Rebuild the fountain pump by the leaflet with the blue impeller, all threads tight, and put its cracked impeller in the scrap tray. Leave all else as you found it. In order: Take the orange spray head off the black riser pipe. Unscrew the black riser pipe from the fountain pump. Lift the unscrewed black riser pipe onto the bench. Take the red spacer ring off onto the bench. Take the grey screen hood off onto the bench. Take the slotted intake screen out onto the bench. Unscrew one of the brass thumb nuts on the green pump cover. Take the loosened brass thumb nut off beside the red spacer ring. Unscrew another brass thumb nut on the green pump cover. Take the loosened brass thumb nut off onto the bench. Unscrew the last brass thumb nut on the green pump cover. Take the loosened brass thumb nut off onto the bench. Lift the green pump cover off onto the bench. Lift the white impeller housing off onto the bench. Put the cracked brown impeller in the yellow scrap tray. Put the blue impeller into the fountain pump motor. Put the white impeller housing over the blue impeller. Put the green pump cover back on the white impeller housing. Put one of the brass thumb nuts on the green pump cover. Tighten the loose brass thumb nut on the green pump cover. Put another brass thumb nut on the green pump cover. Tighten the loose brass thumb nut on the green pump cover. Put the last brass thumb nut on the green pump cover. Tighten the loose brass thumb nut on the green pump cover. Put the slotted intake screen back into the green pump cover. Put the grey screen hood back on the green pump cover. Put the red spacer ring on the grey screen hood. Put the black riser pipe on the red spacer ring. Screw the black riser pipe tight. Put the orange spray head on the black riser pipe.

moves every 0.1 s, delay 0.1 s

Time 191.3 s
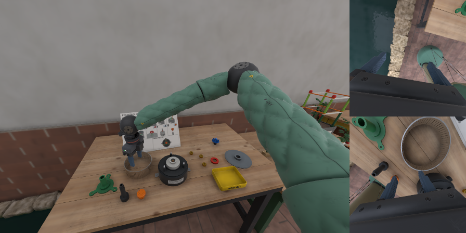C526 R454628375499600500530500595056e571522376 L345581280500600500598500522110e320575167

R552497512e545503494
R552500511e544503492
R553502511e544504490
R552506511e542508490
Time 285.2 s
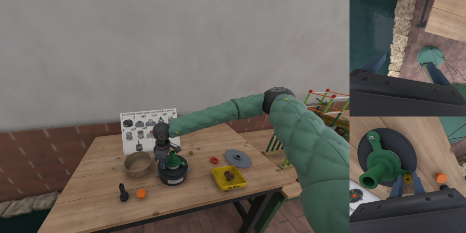C526 R487638375501600500476500403025e608545374 L344581280500600500598500522110e320575167

R501499499501523500500e496500502
R501499499500544500500
R501499499500553500500e495501502
R501499499501554500500
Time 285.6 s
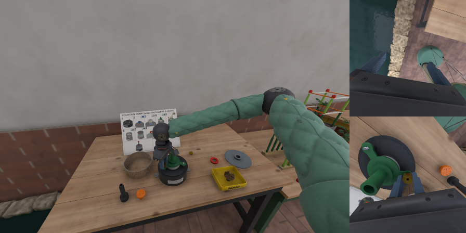C526 R487638375501600500445500417025e608546374 L344582280500600500598500522110e320575167

R501499499500554500500e497499501
R501499499500555500500
R501499499501554500500
R501499499500555500500e496501502
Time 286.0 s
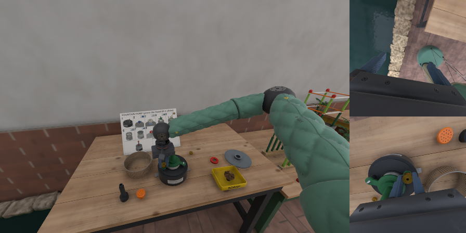C526 R487638375500600500401500484025e608544374 L344581280500600500598500522110e320575167

R501499499500554500500
R501499499500554500500e495501502
R501499499500555500500
R501499499500555500500e497499501
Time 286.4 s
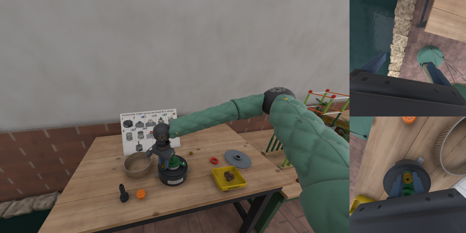C526 R487639375500600500421500562025e608545374 L344582280500600500598500522110e320576167

R501499499500553500500
R501499499500555500500
R501499499500554500500e495502502
R501499499500553500500
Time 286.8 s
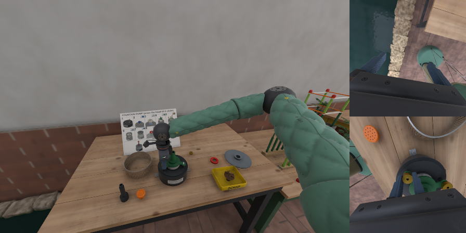C526 R487638375500600500483500599025e608544374 L344581280500600500598500522110e320575167

R500499499500553500500e495501502
R501499500500554500500
R501499500500554500500e497499501
R501499500500554500500
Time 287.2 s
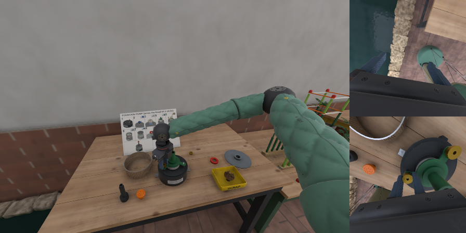C526 R487638375500600500569500573025e608544374 L344582280500600500598500522110e320575167

R501499500500554500500
R501499500500554500500e495500502
R501499500500554500500
R501499500500554500500e494500502
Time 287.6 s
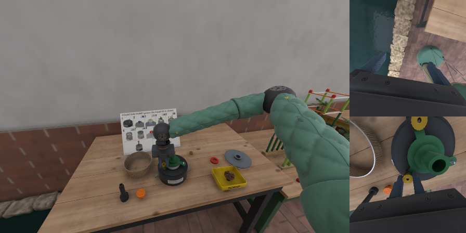C526 R487638375500600500600500499025e608543374 L344581280500600500598500522110e320575167

R501499500500553500500
R501499500500551500500e494501502
R501499500500531500500
hold
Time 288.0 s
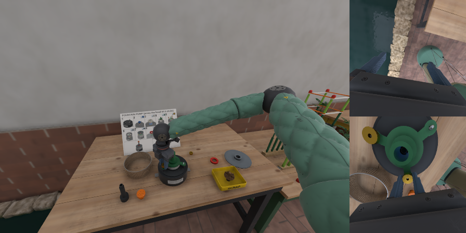C526 R487639375500600500568500427025e607543374 L344582280500600500598500522110e320575167

hold
R501499500500500500500
hold
R501499500500500500511
hold
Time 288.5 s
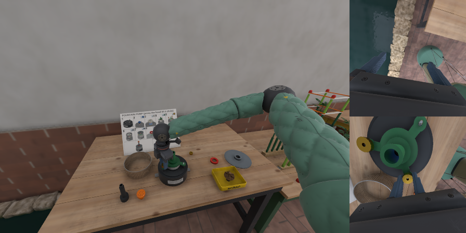C526 R487639375500600500561500420025e607543374 L344582280500600500598500522110e320575167

hold
hold
R501498499500496500500
R501498499500477500500
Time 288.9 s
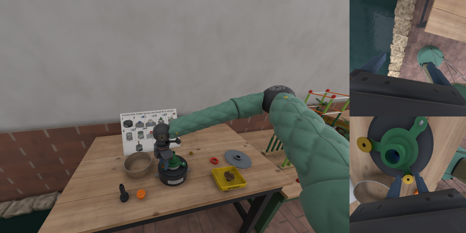C526 R487639375500600500561500421036e607543374 L344582280500600500598500522110e320575167

R501499499500456500500e497503502
R502499499500447500500
R501499499500447501500e496502501
R501499499500446501500
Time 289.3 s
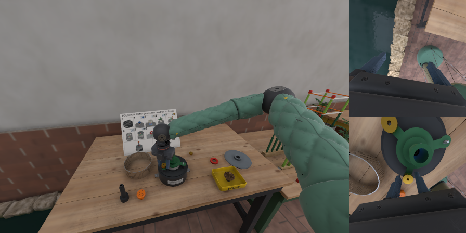C526 R487639375500600500597500474036e607544374 L344582280500600500598500522110e320575167

R501498499501446500500e498501501
R501498499501446500500
R501499499500445500500e495503502
R501499499500447500500
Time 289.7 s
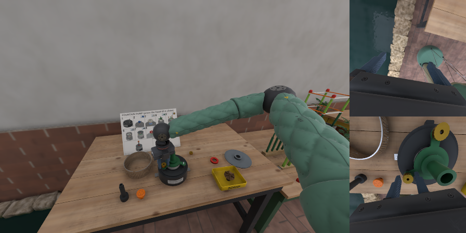C526 R487638375500600500589500545036e608543374 L344581280500600500598500522110e320575167

R501499500500446500500e496503502
R502499499500445500500
R501499499500447500500e496502502
R501499499500446500500
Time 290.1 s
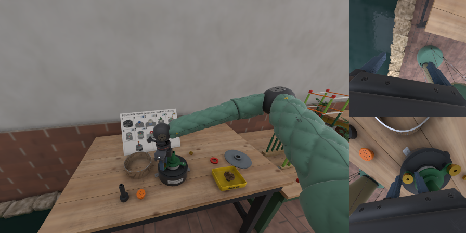C526 R487638375500600500528500596036e608545374 L344582280500600500598500522110e320575167

R501499499500445500500e495502502
R502499499499446500500
R501498500500446500500e498501501
R501499500500447500500
